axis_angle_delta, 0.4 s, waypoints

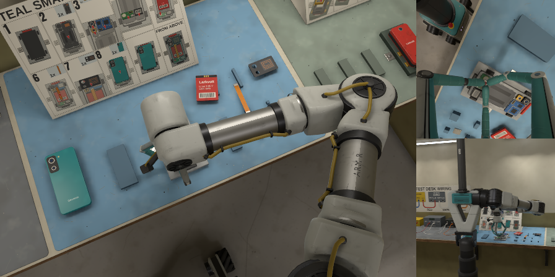R 431 -131 10, 0 0 -100, 100 -1 0, 5, tips 0 -9 166, 9 5 167, -7 4 167. Base. Camera 115 -80 993, 33 -14 -93, -42 -91 -1

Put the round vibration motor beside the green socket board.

position: -0.1 0.3 -0.7; rotation: 0.84 -0.13 0.52 0.4; gripper: 0.0; thumb: 0.0 0.2 -0.1; index: -0.3 -0.1 -0.1; middle: 0.2 -0.1 -0.1
base: 0.0 0.0 0.0
